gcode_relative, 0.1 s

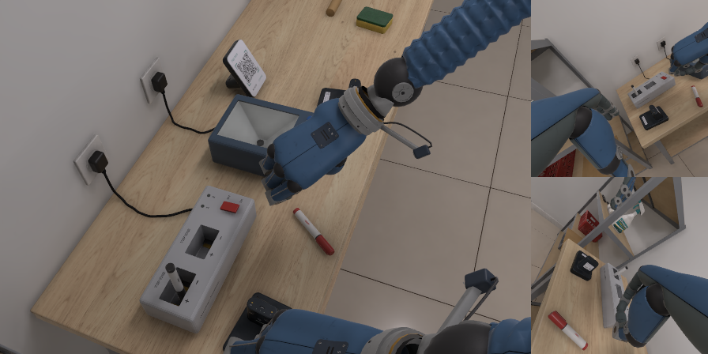R 862 -175 141, 41 -6 -91, 50 85 17, 0, tips 30 63 176, 33 85 179, 11 70 111, -19 66 99. L 675 194 271, 0 0 -100, -100 0 0, 154, tips 26 17 196, 37 -167 198, 7 -168 200, -22 -169 194. Camera 614 393 989, 28 -55 -79, -92 -38 -6

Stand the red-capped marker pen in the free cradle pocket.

T1 G91 G1 X-1.5 Y-1.0 Z-1.3 A0.2 B0.5 C0.0 S0.0
T2 G91 G1 X-0.4 Y0.3 Z0.2
